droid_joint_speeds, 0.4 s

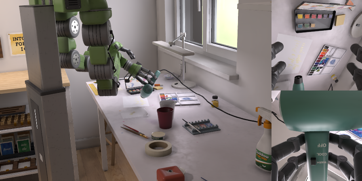R joints -55 12 22 79 68 137 74, 503 39 153, 63 -55 -55, 27 82 -50, 29, tips 18 -22 146, 18 23 146, -18 23 146, -18 -22 146. L joints 37 -4 62 70 149 151 -89, 517 381 208, 43 -27 -86, 89 -3 45, 109, tips 19 63 147, 18 -62 147, -18 -63 146, -18 63 147. Torso joints 652. Base. Camera -527 -1574 649, 48 84 -27, 86 -51 -5

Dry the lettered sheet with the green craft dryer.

[-0.01, 0.11, -0.04, -0.11, 0.03, -0.02, 0.06, 0.89, 0.000, 0.000, 0.000, 0.000, 0.000, 0.002, 0.000, 0.000, 0.000, 0.000, 0.000, 0.000, 0.00, 0.00, 0.00, 0.00, 0.00, 0.00, 0.00, 0.14, 0.000, 0.000, 0.000, 0.000, 0.000, 0.000, 0.000, 0.000, 0.000, 0.000, 0.000, 0.000, 0.000, 0.000, 0.000, 0.000]
